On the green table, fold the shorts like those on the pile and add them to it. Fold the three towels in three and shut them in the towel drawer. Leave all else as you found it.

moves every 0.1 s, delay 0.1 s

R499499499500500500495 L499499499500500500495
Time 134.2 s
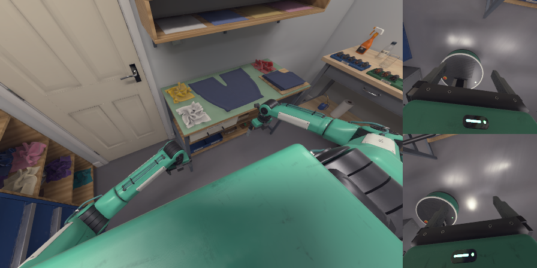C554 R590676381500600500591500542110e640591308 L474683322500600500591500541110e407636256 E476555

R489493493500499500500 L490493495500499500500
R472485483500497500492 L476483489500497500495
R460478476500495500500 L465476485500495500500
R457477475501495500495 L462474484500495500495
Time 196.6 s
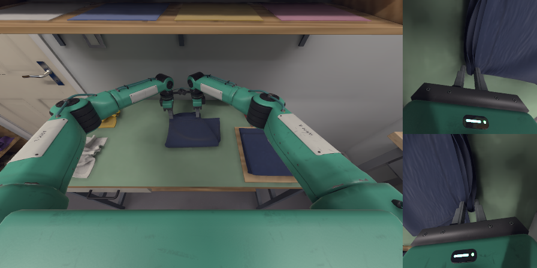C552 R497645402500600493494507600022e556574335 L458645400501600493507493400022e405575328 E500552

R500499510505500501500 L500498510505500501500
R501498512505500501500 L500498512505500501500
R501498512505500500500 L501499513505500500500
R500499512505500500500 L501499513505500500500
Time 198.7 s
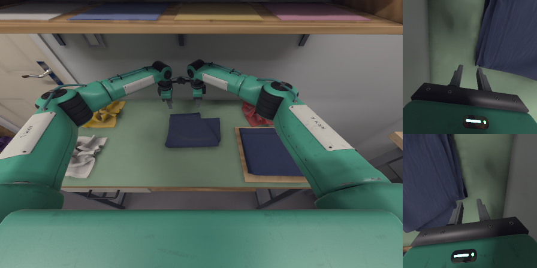C552 R497630411499599510493490599033e561566337 L458630408500599510507510401034e402567328 E500552

R506497481501500500500 L502496481501500500500
R512494464e543497499 L505493464
R515493456501500501500e546496498 L506492457501501500500
R513494456501501501500e538496497 L507494458501501500500
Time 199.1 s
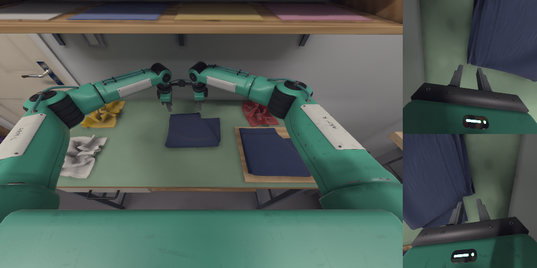C552 R500629401499599512493488599033e571565337 L459629399500599511507511401034e396567325 E500552

R512497458501501500500 L505497459501500500500
R512498460 L504498460501500500500
R511498460500500500500 L504498461
R511499460500500500508 L505499460501501501508e487500491
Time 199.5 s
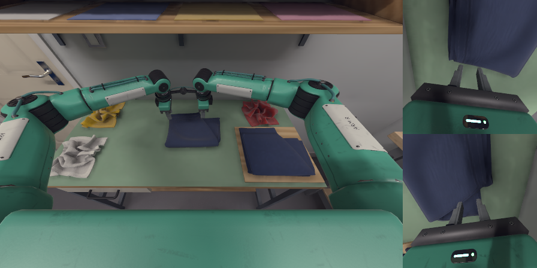C552 R505628384499599514494486599033e587563335 L461628382500599514506514401034e387566320 E500552

R511500461501500500500 L505500461e488497492
R510502462501500500515 L504500463501500500512e489500492
R510503463501500500500 L503502463501500500500e490503492
R510504464501501500508 L503504464501500500508
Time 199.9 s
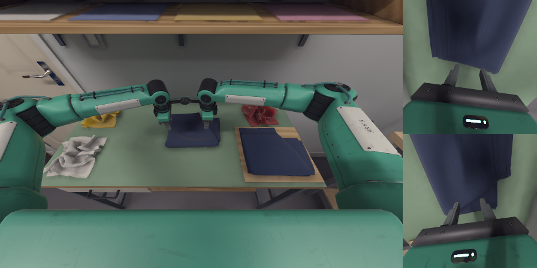C552 R509628369499599516494484599049e597563333 L463628366499599516505516401050e381566316 E500552

R510505464501501500500 L503506465501500500500
R509507464501500500509 L503506465501501500509
R509508466502500500500e513504494 L503507466502501500500
R508508468e511503495 L502508468
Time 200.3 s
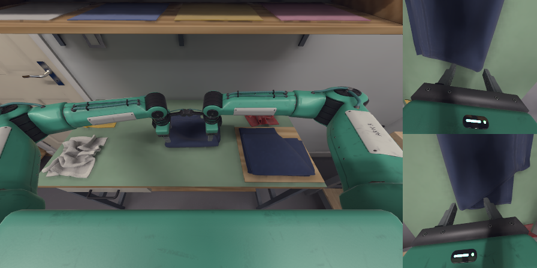C552 R513631354499598518495482598066e604565330 L464631352499598518505518402067e376568312 E500552

R505505480 L502505479
R502502492 L501501492
hold
hold
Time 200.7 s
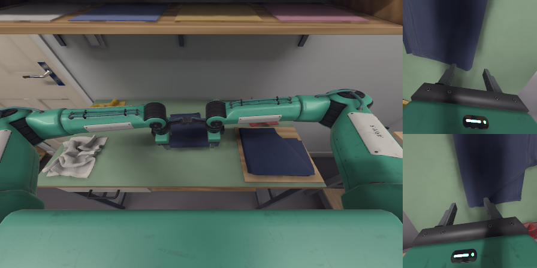C552 R515633347499598519495481598066e607566329 L464633345500598519505519402067e375570311 E500552

hold
R500498499
R500498500 L500500500
R499499501
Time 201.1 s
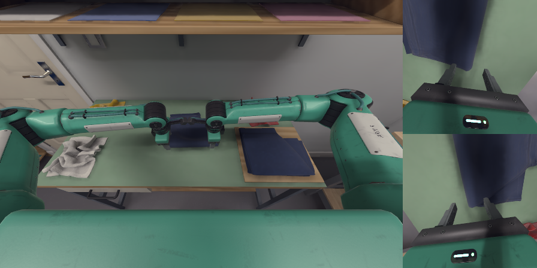C552 R515633347499598519495481598066e607566329 L464633345500598519505519402067e375570311 E500552

hold
hold
hold
R502508502 L501508502
R502517506500500500497 L501517506501500500497
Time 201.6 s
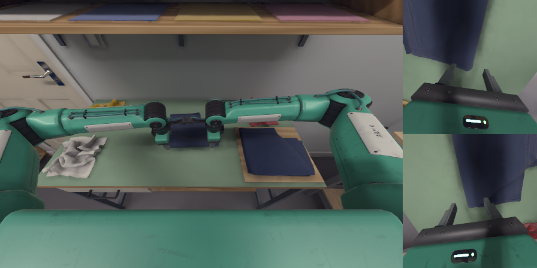C552 R514633348499598519495481598066e607566329 L464633345500598519505519402067e375570311 E500552

R502522508 L502522509
R501520508 L502520508500500500500
R501515504 L501516504
R501510501 L501511501
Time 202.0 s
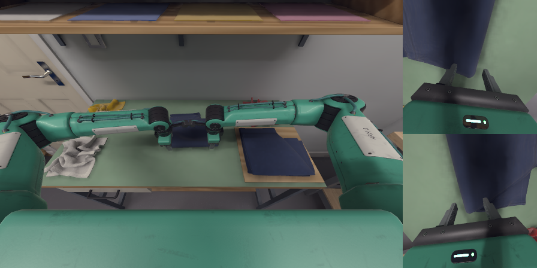C552 R515641351499598518495482598063e606571328 L465642349499598519505519402064e377574311 E500552

R501508499 L500508499
R501509498 L500508499
R500509499 L500508499
R500508500501500500493 L501508499500500500493
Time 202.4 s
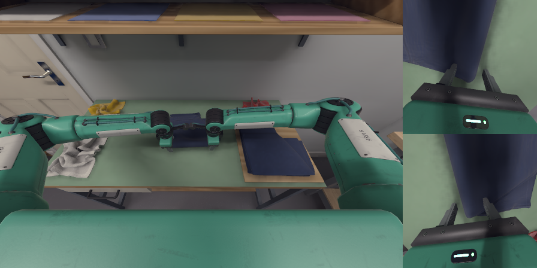C552 R515646351499598518495482598063e606573328 L465646349499598519505519402064e377576311 E500552

R500504501 L500505500501500500500
R500501501501500500486 L500502501502500500493
R500501503502500500500 L500502503
R500501504502500501479 L500502504501500500493
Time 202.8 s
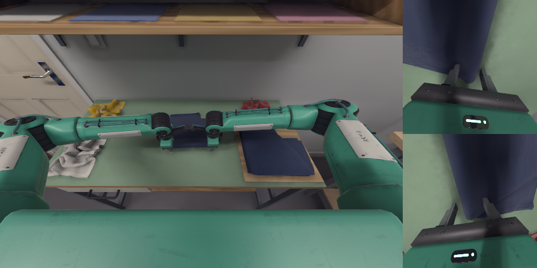C552 R515648352499598519495481598064e606575328 L465648350499598520505520402050e377578311 E500552

R500500503502500501500 L500502505502500500500
R501499503502500500490 L500501503502500500490
R500500502502500500490 L500502504503500500490
R500500502502500500493 L500501502503500501492
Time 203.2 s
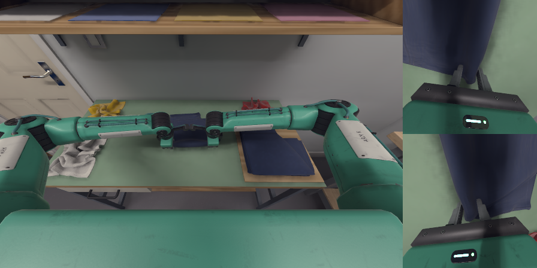C552 R515648353499598522495478597033e606575328 L464648351500598521505521402034e377578311 E500552

R500500502 L500501503502500501490e502497503
R501500504501500500492 L500501504502500500490
R501499504502500500500 L500501504
R501500504502501500492 L499502504502500500492
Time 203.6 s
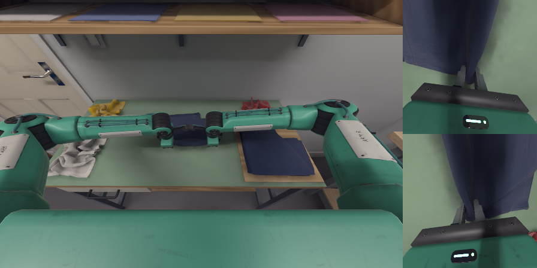C552 R515648355498597524495476597020e606575328 L465648352499597524504524403020e378576312 E500552

R500500503502501500500 L499502504
R500501504502500500493e499497501 L499503505502500500493
R501501504502500500493 L499502504502500500500
R501501504502500500494 L499502503502500501494
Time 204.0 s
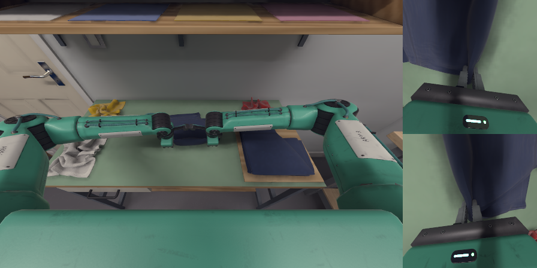C552 R515648356498596526495474596012e605574329 L465648354500596527504527404012e378577312 E500552

R501501504502500500494 L499502504502500501494
R501501505502500500494 L499503505502499501495
hold
L498502502
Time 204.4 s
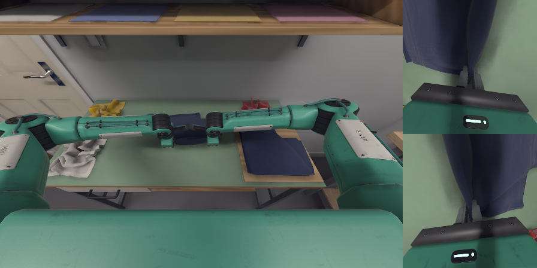C552 R515648357498596529495471596011e605574329 L465648355499596529504529404011e378577312 E500552

hold
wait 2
R500489503504501500500 L499490503504500501500
R501477505508501500500 L499478505508500501500
R502470505509500500500 L501470506509500500500
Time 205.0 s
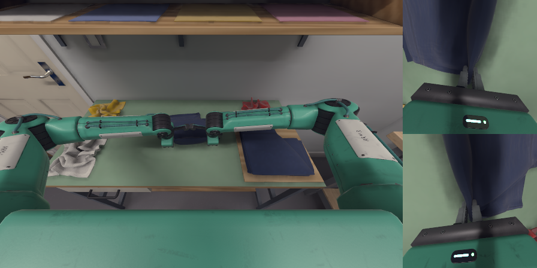C552 R515647357498595531495469595011e606573329 L464647355499595531505531405010e378576312 E500552

R502469503509500500500 L502469504509500500500
R503468504509500500500 L502468504509500501500
R504469506509500500500 L503469505509500501500
R504469507509500500500e505483500 L504469508509500501500
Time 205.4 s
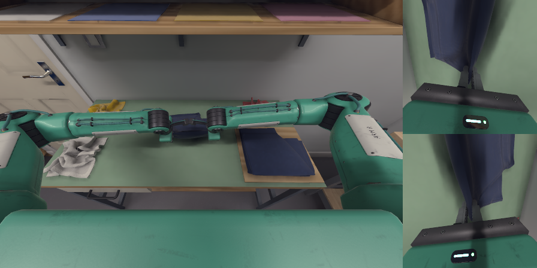C552 R515634359498590543496457590011e608568328 L465634357498590543504543410009e376572312 E500552

R505470508510501500500e505483499 L504470509510500501500e502488505
R506469510510501500500 L506469510511500500500e503487505
R507468511511500501500 L507468512511500500500
R509469512511501501500 L508468513510501501500
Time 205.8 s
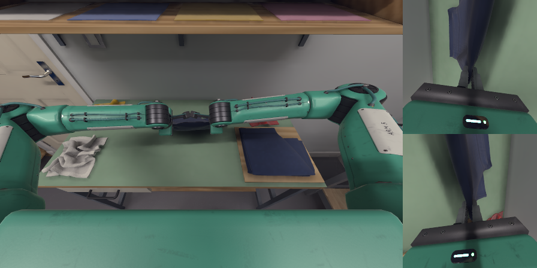C552 R517621363498583555496445583011e610560328 L467621361498583555504555417009e377567313 E500552

R510468514511501500500 L510468514511501501500
R511468514510501500500 L511468515511501500500
R511468514510500500500 L510469515511500500500
R510469512511500500500 L509469514511500501500
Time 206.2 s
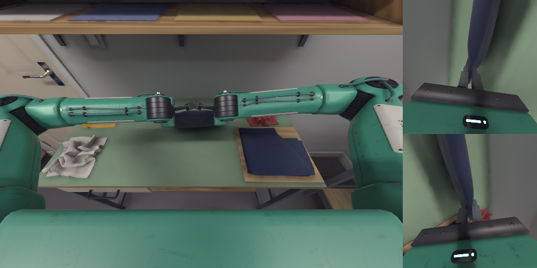C552 R521608370497574567497433574011e614555326 L471608368498574567503567426008e380563316 E500552

R510470511511501500500e508487495 L510469512510500501500
R510470510509501500500 L510470511509500500500e508488507
R510470509507501500500 L510470510508501500500e507487506
R510470508506500500500 L509471509507501500500e510488506
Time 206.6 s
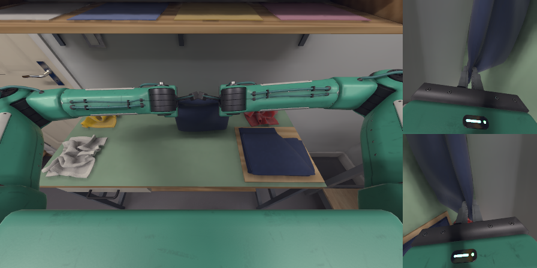C552 R525595375498563577498423563011e618549323 L475595374498564577502577436008e384558319 E500552

R511471508506500500500 L510471509506500500500e510487506
R511471508506501500500 L511471509506500500500e511489507
R511471508506501500500 L511471508506501500500e511490506
R511472507506501500500 L510472508506501500500e509490505
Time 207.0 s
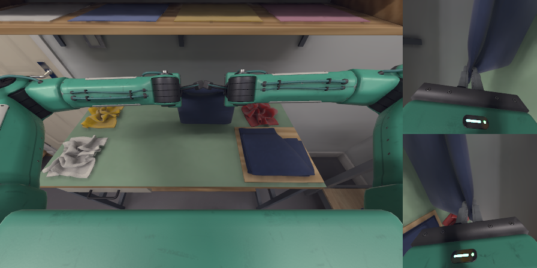C552 R530583379498556582499417556011e622544320 L479584378498557582502582443008e388553322 E500552

R511473506506500500500 L510473507506500500500e509488505
R507483503504500500500 L506483504504500500500e506494503
R503493500
L499498499501500500500
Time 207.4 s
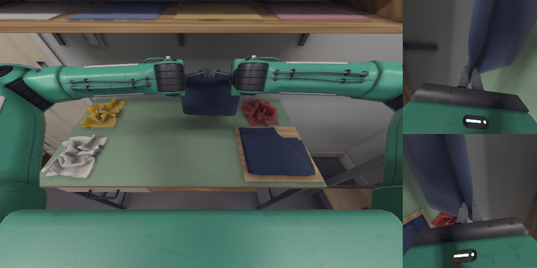C552 R534573382498551586499414551011e626540317 L483573382499551586501586449008e391548324 E500552

hold
hold
hold
hold
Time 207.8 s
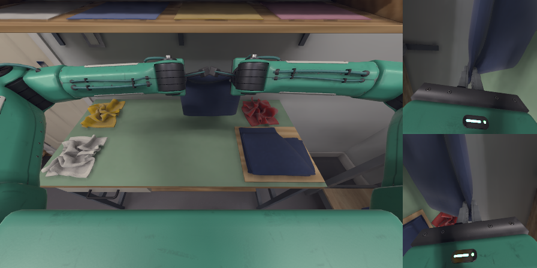C552 R534572382498550586499414550008e626540317 L483572382499550586501586450008e391548324 E500552

hold
hold
hold
hold
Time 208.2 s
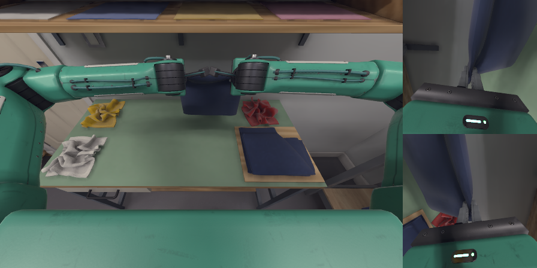C552 R534572382498550586499414550008e626540317 L483572382499550586501586450008e391548324 E500552

hold
hold
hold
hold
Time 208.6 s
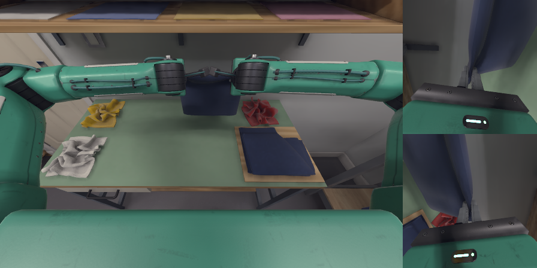C552 R534572382498550586499414550008e626540317 L483572382499550586501586450008e391548324 E500552

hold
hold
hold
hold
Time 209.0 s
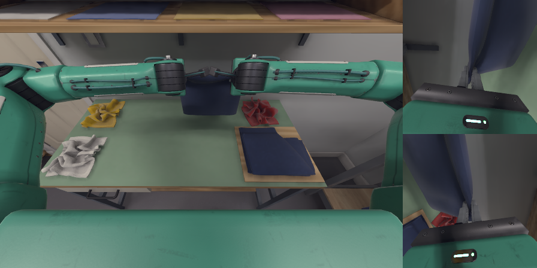C552 R534572382498550586499414550008e626540317 L483572382499550586501586450008e391548324 E500552

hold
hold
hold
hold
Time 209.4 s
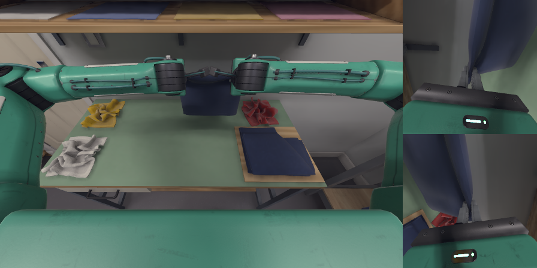C552 R534572382498550586499414550008e626540317 L483572382499550586501586450008e391548324 E500552

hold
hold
B500497500
B498489500
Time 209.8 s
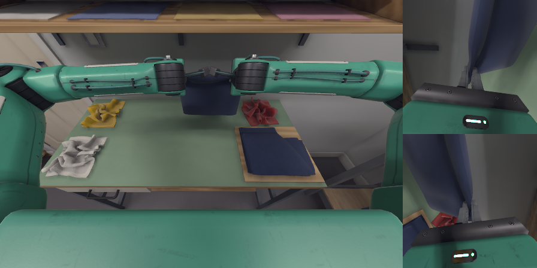C552 R534572382498550586499414550008e626540317 L483572382499550586501586450008e391548324 E500552

B497478500
B495466500
B494456500
B492448500
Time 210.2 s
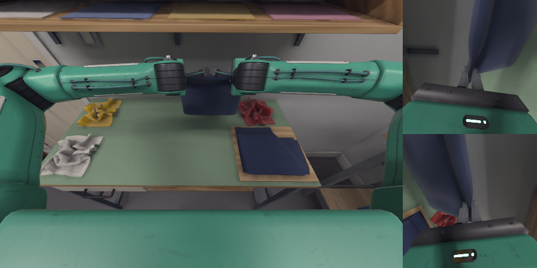C552 R534572382498550586498414550008e627540317 L484573381499550586501586450008e393548324 E500552

B492442500
B491437499
B491434499
B490433499
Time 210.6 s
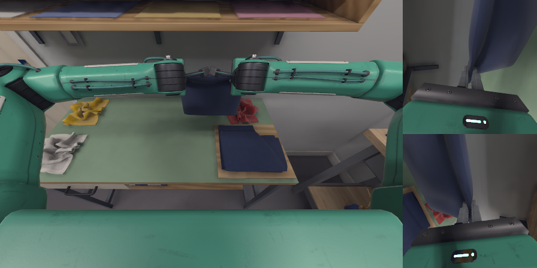C552 R534572382498550586499414550008e626540317 L483572382499550586501586450008e392548324 E500552

B490434500
B491438500
B492442499
B493450499
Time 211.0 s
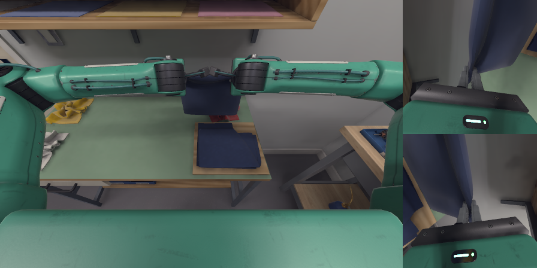C552 R533572382498550586499414550008e625540317 L483572382499550586501586450008e391548324 E500552

B494460499
B496469500
B497480500
B499491500
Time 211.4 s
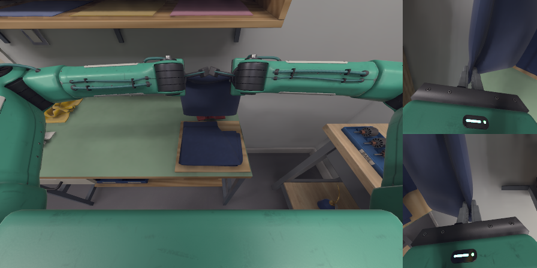C552 R533572382498550586499414550008e624540317 L483572382499550586501586450008e390548324 E500552

hold
hold
hold
hold
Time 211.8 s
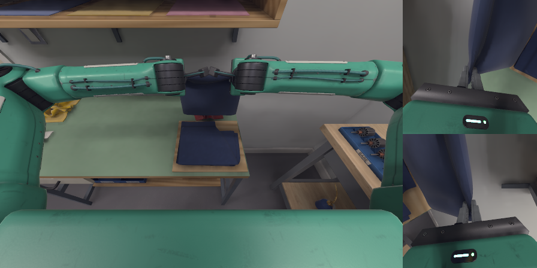C552 R533572382498550586499414550008e626540317 L483573382499550586501586450008e391548324 E500552

hold
hold
hold
R499499499 L499499499
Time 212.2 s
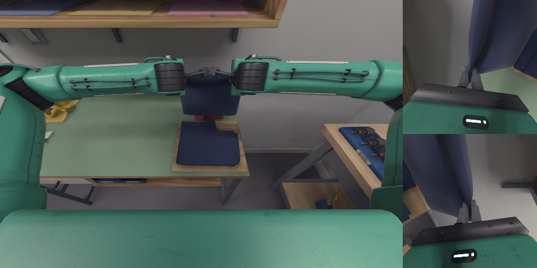C552 R533572382498550586499414550008e626540317 L483572382499550586501586450008e391548324 E500552

hold
hold
hold
hold
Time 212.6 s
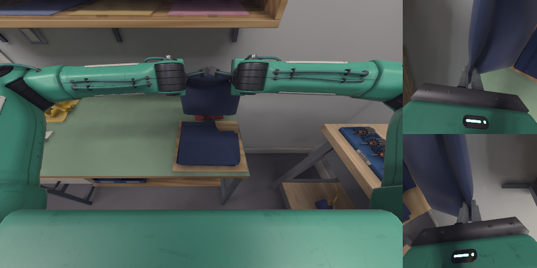C552 R533572382498550586499414550008e626540317 L483573382499550586501586450008e391548324 E500552

hold
hold
hold
hold
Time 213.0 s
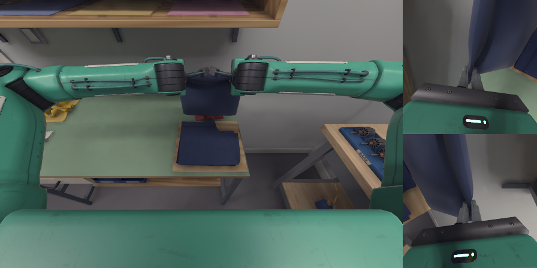C552 R533572382498550586499414550008e626540317 L483573382499550586501586450008e391548324 E500552

R501505498 L500505498
R501512498 L499512498
R501516497 L499516497
R500515496 L499515496
